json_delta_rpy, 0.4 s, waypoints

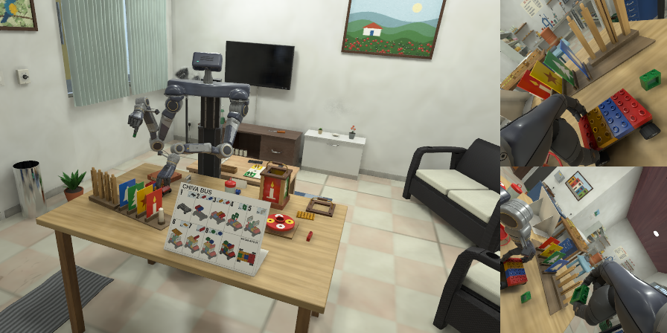R 351 -372 311, 46 -14 -88, 87 28 41, 15, tips 15 26 124, 15 67 125, 6 45 63, -10 43 55, -22 42 51. L 520 -164 48, 1 -1 -100, -94 35 -1, 57, tips 15 -2 124, 24 -74 125, 6 -75 123, -10 -43 56, -22 -41 51. Base. Camera 2254 366 906, -93 -3 -37, -5 100 6

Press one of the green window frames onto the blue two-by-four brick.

{"right": {"position": {"x": 3.0, "y": -1.0, "z": -1.1}, "rotation": {"roll": 0.0, "pitch": 0.1, "yaw": 0.0}, "grip": 0.00, "thumb": {"thumb_x": 1.3, "thumb_y": 17.8, "thumb_z": -4.9}, "index": {"index_x": 2.7, "index_y": -17.5, "index_z": -5.2}, "middle": {"middle_x": 0.0, "middle_y": -0.5, "middle_z": 0.3}, "ring": {"ring_x": -0.1, "ring_y": 0.3, "ring_z": -0.2}, "little": {"little_x": 0.4, "little_y": 0.0, "little_z": 0.0}}, "left": {"position": {"x": -0.2, "y": 2.7, "z": -1.6}, "rotation": {"roll": 0.6, "pitch": 0.3, "yaw": 0.1}, "grip": 0.65, "thumb": {"thumb_x": 0.0, "thumb_y": 3.9, "thumb_z": 0.0}, "index": {"index_x": 0.1, "index_y": -2.7, "index_z": 0.1}, "middle": {"middle_x": 0.2, "middle_y": -2.7, "middle_z": 0.4}, "ring": {"ring_x": -0.5, "ring_y": 0.3, "ring_z": 0.2}, "little": {"little_x": 0.7, "little_y": 0.8, "little_z": 1.0}}, "base": {"forward": 0.0, "left": 0.2, "turn_left": 0.0}}
